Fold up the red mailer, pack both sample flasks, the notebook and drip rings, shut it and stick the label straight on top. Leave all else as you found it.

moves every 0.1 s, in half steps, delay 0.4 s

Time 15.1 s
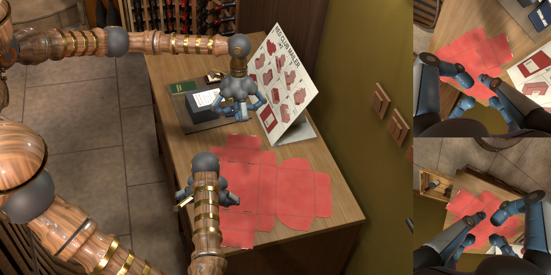C550 R496840470502599517511483598015t500500679i534500632m500535632r466500632e487767353 L522830557502598479483521596015t500500679i534500632m500466632r466500632e417763581

L474514522503514500500e492488512
L475514518503512500500e492486512
L478512515500510500500e495488510
L480510513500510500500e496492507
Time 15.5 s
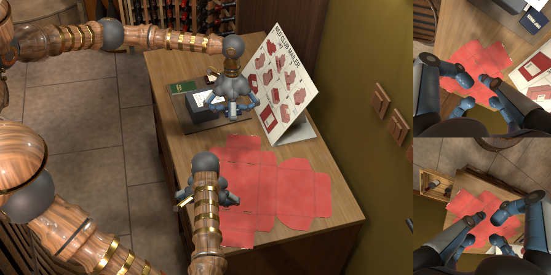C550 R496840470502599517511483598015t500500679i534500632m500535632r466500632e487767353 L516835563501598481498519598015t500500679i534500632m500466632r466500632e412760587

L481510512500508500500e497494506
L486508508500506500500e500494503
L490504507
L493500504501502501500
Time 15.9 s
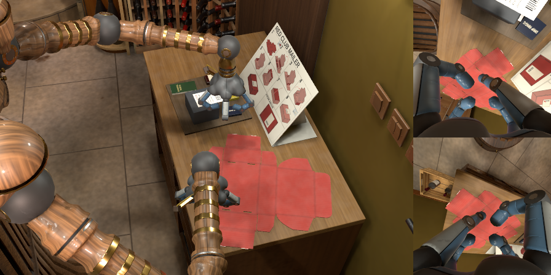C550 R496840470502599517511483598015t500500679i534500632m500535632r466500632e487766353 L512838567499598482507518598015t500500679i534500632m500466632r466500632e409757590

L494500500
hold
hold
hold
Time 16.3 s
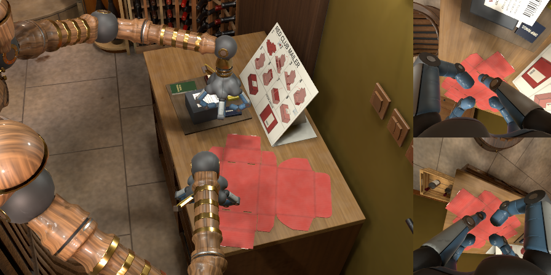C550 R496840470502599517511483598015t500500679i534500632m500535632r466500632e487766353 L509840569498598482511518598015t500500679i534500632m500466632r466500632e407756592

hold
hold
L499496496
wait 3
R499504499e501506504 L499504499e509504497
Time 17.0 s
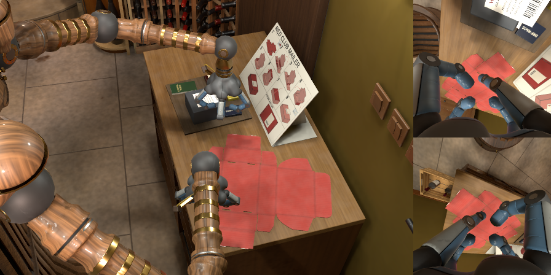C550 R496840470502599517511483598015t500500679i534500632m500535632r466500632e487766354 L509840569498598483511517598015t500500679i534500632m500466632r466500632e407756592

R499516499e501520504 L499516499e509516497
R499532499e501534504 L499532499e507532496
R499544499e501542504 L499544499e506542495
R497554500e498546504 L499552499e507548493
R497546500e498544504 L497544500e506544495
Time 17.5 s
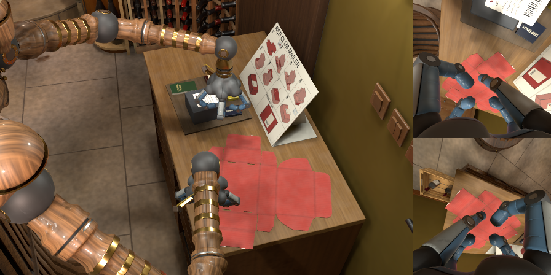C550 R496840470502599517511483598015t500500679i534500632m500535632r466500632e487767353 L509840569498598483511517598015t500500679i534500632m500466632r466500632e407756592

R499536499e501540504 L497536500e506540497
R499538499e503540503 L497538500e506540497
R499542499e501542504 L497542497e507544496
R499540499e501542504 L499540499e507542496
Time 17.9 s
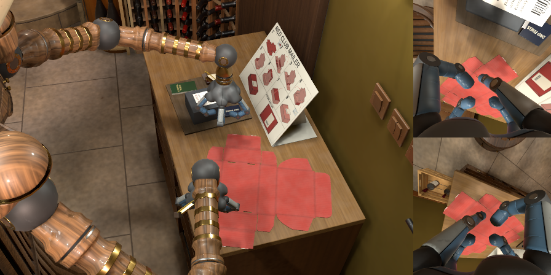C550 R496850470502599517511483598015t500500679i534500632m500535632r466500632e487776354 L509850569498598483511517598015t500500679i534500632m500466632r466500632e407765592

R499536499e503540503 L499534499e506540497
R499524499e506534503 L499524499e506534500
hold
R497500500
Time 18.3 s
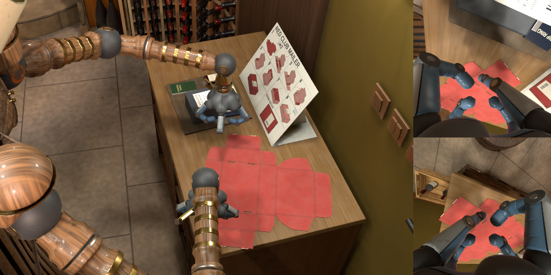C550 R496859470502599517511483598015t500500679i534500632m500535632r466500632e487785354 L509859569498598483511517598015t500500679i534500632m500466632r466500632e407775592

hold
hold
hold
R500516500 L496516496
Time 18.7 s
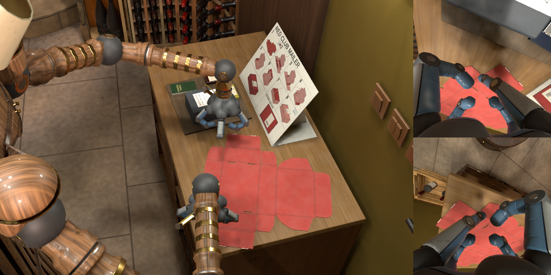C550 R496865470502599517511483598015t500500679i534500632m500535632r466500632e487792353 L509865568498598483511517598015t500500679i534500632m500466632r466500632e407781592

R499532501500502500500 L493532493501502499500
R497538503 L495538491
R500534503500502500500 L496534493499502499500
R500520500 L496520496
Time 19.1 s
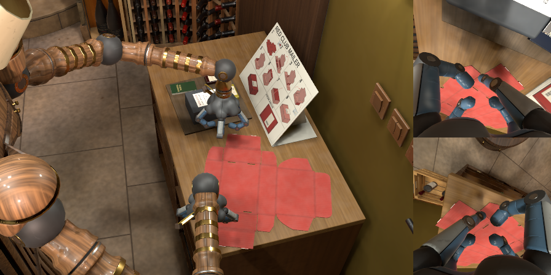C550 R496865470502599517511483598015t500500679i534500632m500535632r466500632e487792354 L509865569498598483511517598015t500500679i534500632m500466632r466500632e407781592

hold
hold
L497498497
hold
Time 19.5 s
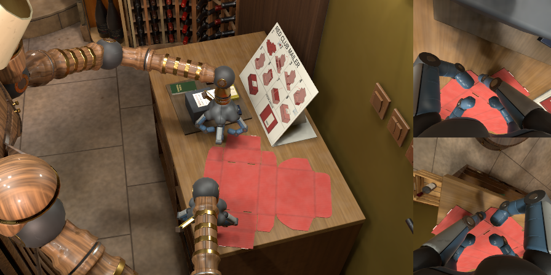C550 R496873470502599517512483598015t500500679i534500632m500535632r466500632e485795355 L508873567498598483513518598015t500500679i534500632m500466632r466500632e407785590

hold
R499500499
R499500496
hold
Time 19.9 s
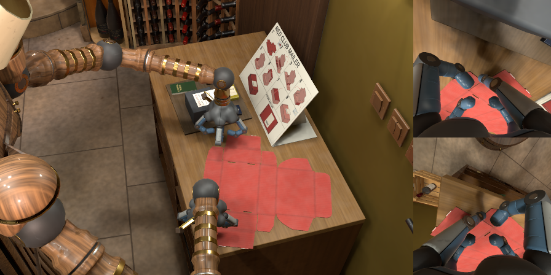C550 R496873470502599517512483598015t500500679i534500632m500535632r466500632e485796355 L508873567498598482513518598015t500500679i534500632m500466632r466500632e407786590

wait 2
R500500500 L499500499
R500504500 L499504499
R499506499 L499506499
R499508499 L499506499
R499508499 L497506500
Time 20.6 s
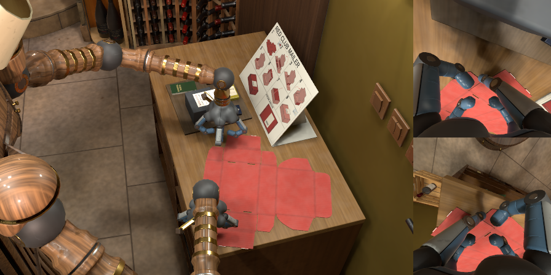C550 R496873470502599517512483598015t500500679i534500632m500535632r466500632e485796354 L508873567498598482513518598015t500500679i534500632m500466632r466500632e407786590

R499506499 L497506500
R499506499 L499506499
R499510499 L499508499
R499498499t500498501 L499498499
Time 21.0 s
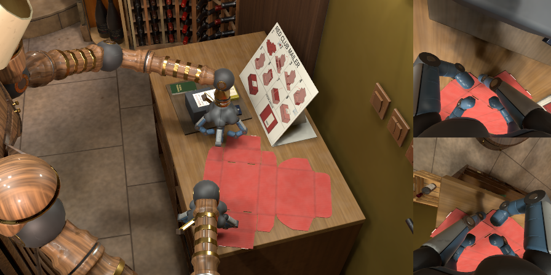C550 R496875470502599517512483598015t500500679i534500632m500535632r466500632e485796355 L508875567498598482513518598015t500500679i534500632m500466632r466500632e407786590

Rt500496502
Lt500502501
hold
hold
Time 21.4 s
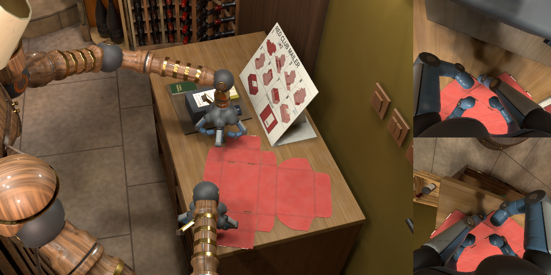C550 R496876470502599517512483598012t500503677i534500632m500535632r466500632e484796355 L508876567498598483513517598013t500498677i534500632m500466632r466500632e407787589

Lt500502501
R498500504 L497498491
R498500513501502499500 L496498484501498501500
R499500520t500498501 L497498479t500501501
R501500521 L495498477
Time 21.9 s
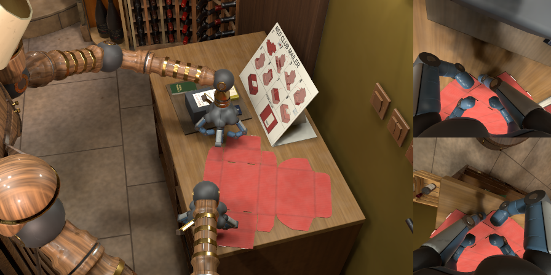C550 R496875470502599517512483598014t500501678i534500632m500535632r466500632e484796354 L508876567498598482513518598014t500500678i534500632m500466632r466500632e407787589

R500498514500498500500 L489496480
R497498497500494500500t500499501 L481498482500496500500
R498500486501490499500 L471500481500492500500
R498502480503490500500 L463502477500490500500t500497499
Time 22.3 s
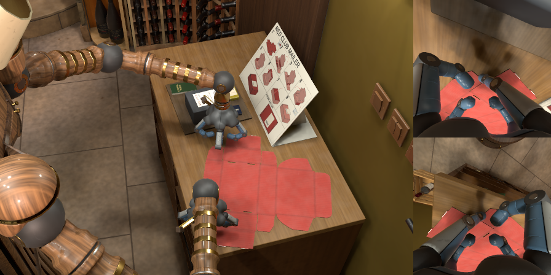C550 R496875473503598517513482598015t500500679i534500632m500535632r466500632e485797357 L508875564498599483512517598016t500501679i534500632m500466632r466500632e407787589

R498502477501488501500 L460500475500488500500
R498502474500486500500 L457500472499486501500t500497499e467516506
R498502474500486500500t500501500 L456502470497486500500t500494497e464516506
R498502472500486500500t500501500 L454502469497486500500t500493496
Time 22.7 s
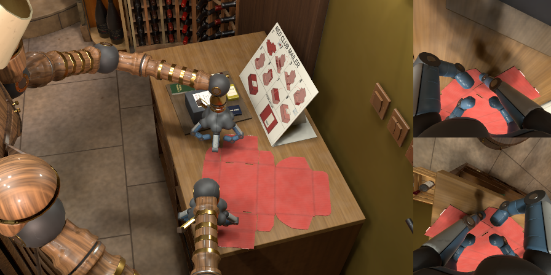C550 R496875472502598518508482598016t500499679i534500632m500535632r466500632e486796357 L503875560499599484508516598018t500503681i534500632m500466632r466500632e403789590

R498502472500484500500t500499500 L452502466499486501500
R500502473500484500500t500504497 L450502464499484501500t500494496
R500502473501484501500t500503498 L450502461499484501500t500496497
R500502473501484501500t500501499 L450500461499484501500
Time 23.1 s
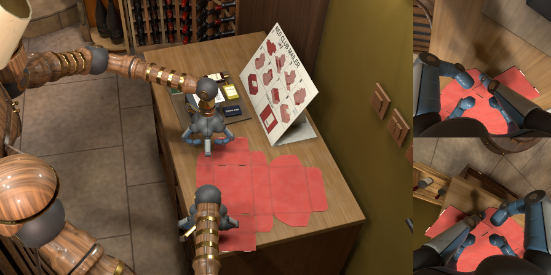C550 R496875466500598518498482598015t500499680i534500632m500535632r466500632e485793352 L494875555501599484498516599017t500503681i534500632m500466632r466500632e394792592

R498500477500484500500 L452500460499484501500
R499500479500484500500 L452502460499486501500t500494497e466518496
R499502479501484501500t500502499 L455500463499486501500
R501502480501486501500 L459500465499486501500t500494496
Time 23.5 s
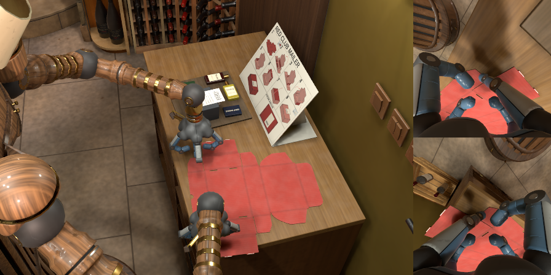C550 R497875460498598517486482597016t500499679i534500632m500535632r466500632e485790346 L484875548503599484486516598017t500502680i534500632m500466632r466500632e384798592

R501502483500486500500t500503499 L462502465497488500500
R499502484500488500500 L464502465497488500500t500493496
R498502486500490500500t500503498 L469502469499490501500
R498502489501490501500 L474502472499492501500
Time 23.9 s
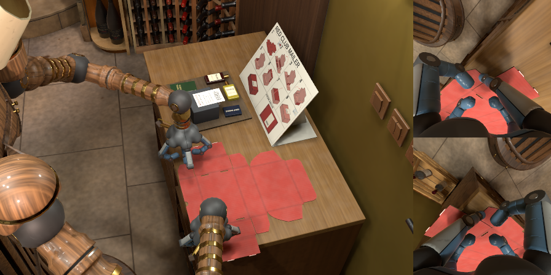C550 R497875455496598517475482595016t500498679i534500632m500535632r466500632e485786342 L474875540505599485474516595017t500502680i534500632m500466632r466500632e375802591

R502502487501492501500t500503498 L479500487499494501500t500493496
R505500479t500504498e499488487 L481500506t500493496
R506494478508500503500e487488471 L489494521492498497500
R510482485521500508500t500500501e469496455 L496482520479500492500t500501501
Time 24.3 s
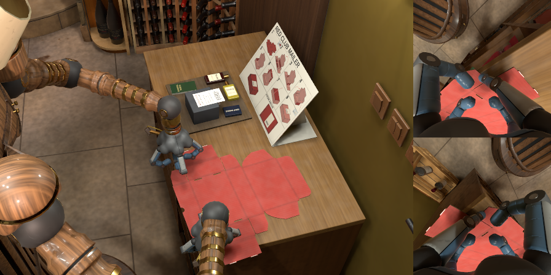C550 R498875451495599516467483593016t500499680i534500632m500535632r466500632e485783339 L467875535506599485466516593016t500501679i534500632m500466632r466500632e368806589

R510476490529500511500t500498501e456508450 L501474516471500489500t500505503
R510474493531500512500 L505472514469500488500
R528476504528500509500 L522476518473500489500
R555482517521500508500 L550484524479500492500
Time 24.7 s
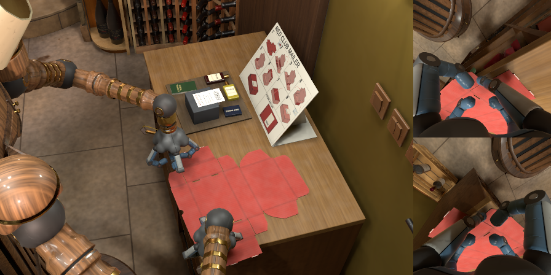C550 R499874447492597521465478591013t500502678i534500632m500535632r466500632e483781335 L464874536508598480464521591009t500494675i534500632m500466632r466500632e363807589

R575492528513500505500 L574492529487500495500
R585496536 L587496531494500497500
R585498538e549496561 L589498531e585476509
R584498540e550492565 L588496530e587470509
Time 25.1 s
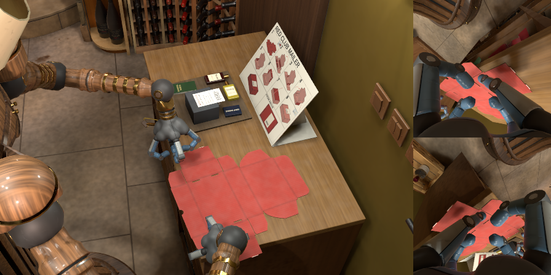C550 R504869448485590541467457584015t500500679i534500632m500535632r466500632e475782326 L468868539516591461467543584014t500499678i534500632m500466632r466500632e355809588

R584496537e547494568 L588496530e588472503
R584496537e544496571 L587496531e589472496
R585496538e543494575 L587496531e589470490
R585496538e541492579 L588496530e591468486
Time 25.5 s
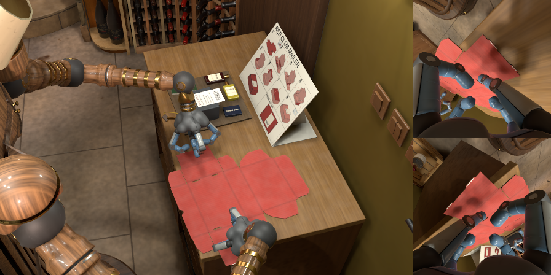C550 R524868456483588544468453582015t500500679i534500632m500535632r466500632e482783335 L488868546516588456468547582014t500499678i534500632m500466632r466500632e370806589

R586496537e540492583 L588498530e593464482
R586498537e538490590 L589498531e597462475
R584498537e533488597 L588496530e599460468
R582496535e530486603 L585496530e601456458
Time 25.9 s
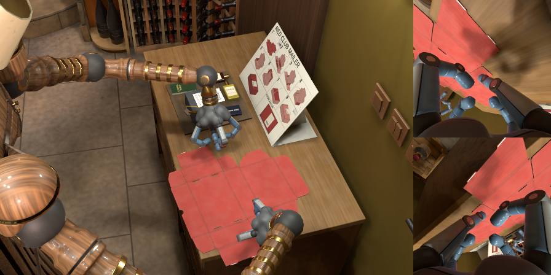C550 R543867465482588544468453582015t500500679i534500632m500535632r466500632e492782351 L508867553516588456468547582014t500499678i534500632m500466632r466500632e390799589

R564496528e524488590 L567496525
R529496514 L532496511
R504496502500502497500
hold
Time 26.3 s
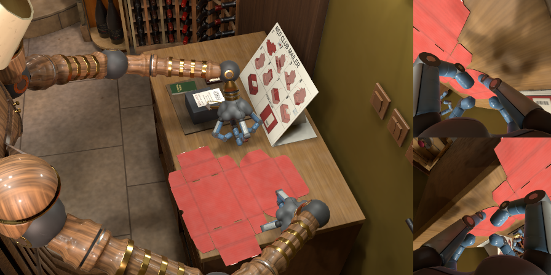C550 R562867473482588544468452582015t500500679i534500632m500535632r466500632e500779370 L528867559516588455468547582014t500499678i534500632m500466632r466500632e411791584

hold
L497500500
hold
R499502501 L499502501
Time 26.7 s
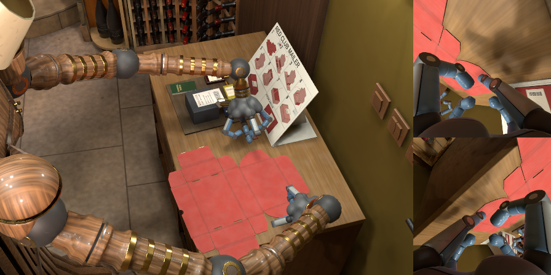C550 R569867476483588544468452582015t500500679i534500632m500535632r466500632e503777380 L535867562517588456468547582014t500499678i534500632m500466632r466500632e421786580

hold
hold
hold
hold
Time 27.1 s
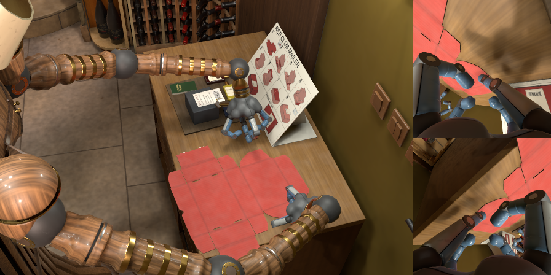C550 R569867476483588544468453582015t500500679i534500632m500535632r466500632e503777379 L535867562517588457468547582014t500499678i534500632m500466632r466500632e420786580

R500520503 L501522499
R500542506 L504542496
R497542506 L504542493
R497526506 L502528493
R493512510 L500512489
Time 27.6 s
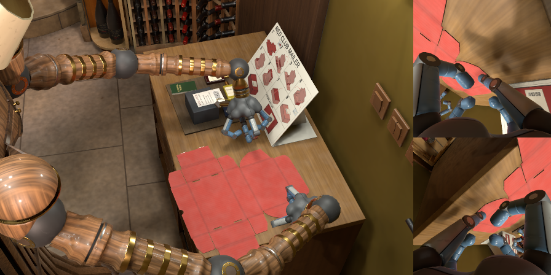C550 R569868476483588544468453582015t500500679i534500632m500535632r466500632e503778380 L535868562517588457468547582014t500499678i534500632m500466632r466500632e420786580

R490500515 L503500483
R488496525 L508496473t500503501
R488494531t500498502e506494530 L510494469t500503502
R489496521t500498501 L506496478
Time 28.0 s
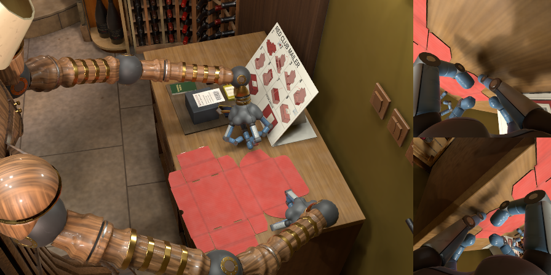C550 R569876478483588544468452582013t500502678i534500632m500535632r466500632e502782385 L537876561517588456468547582013t500498678i534500632m500466632r466500632e424788575

R491500517 L503502483
R491498514 L502498485t500496498
R491492514t500504498 L502492485t500497498
R491488511t500506497 L502488487
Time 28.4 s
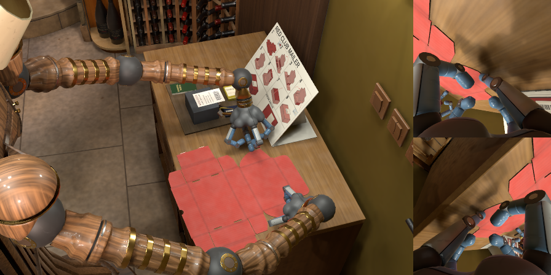C550 R568875482484588544468453582018t500497681i534500632m500535632r466500632e502781387 L538875557517589457468546583019t500504681i534500632m500466632r466500632e425788574

R493484510t500508496 L500484489t500492496
R491480508t500510495 L499480490t500490495e511486498
R491478508t500512494 L498478489t500488494
R491476511t500513493 L499478487t500487493
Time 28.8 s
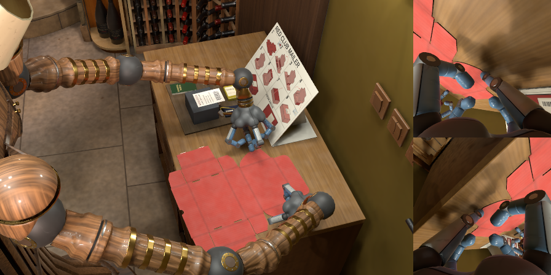C550 R568873482484589543468454583023t500492683i534500632m500535632r466500632e502780387 L539874556517589458467546583023t500508683i534500632m500466632r466500632e425788574

R491476514t500514492 L501478483t500486492
R489476518t500515491 L505476479t500485492
R489480518500500500500t500514492 L505478476
R497490500489500497500t500511493 L505474473492502497500t500488493
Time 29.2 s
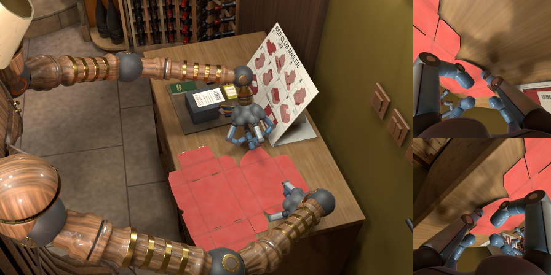C550 R567870483484589543468454583023t500492683i534500632m500535632r466500632e503779385 L539870556517589458467546583024t500509683i534500632m500466632r466500632e424786576

R507498475476500492500t500499501 L508470476485500495500t500499500
R507502475473500489500t500493505e516464526 L516480455479500492500t500505503
R502512485471500489500t500492506 L522502430478500491500t500507504
R500516492469500488500t500495503 L527518420479500492500
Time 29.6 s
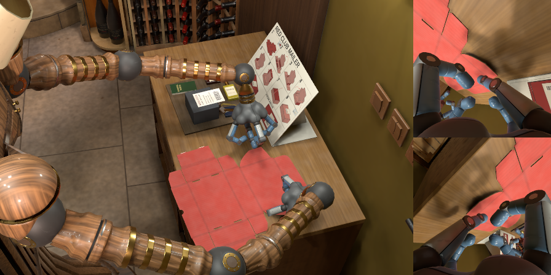C550 R566866485484589542468455583008t500507674i534500632m500535632r466500632e504777385 L540865552517588457468547582010t500495676i534500632m500466632r466500632e424785577

R500518494469500488500 L525524430482500492500
R499520496469500488500 L514538454489500494500
R497518497471500489500 L504546480494500497500e522504465
R499508499482500492500 L496530496
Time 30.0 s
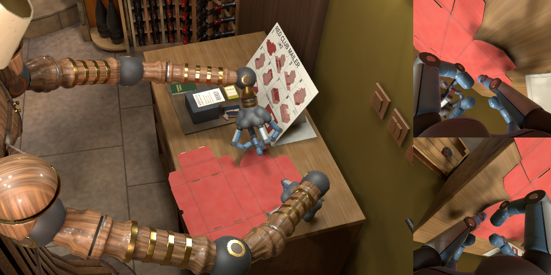C550 R568868480492597522465476591014t500501679i534500632m500535632r466500632e507770388 L545863540522580444471560574013t500499678i534500632m500466632r466500632e425788573

R497500500
hold
hold
L497498497
